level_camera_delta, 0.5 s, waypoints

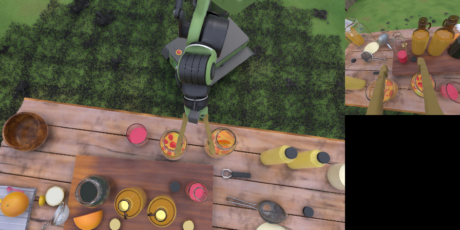R 70 715 80, 3 70 -71, -100 -2 -6, 88. Camera 959, 0 97 26, 100 0 0

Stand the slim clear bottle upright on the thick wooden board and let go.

R500496509500500500500
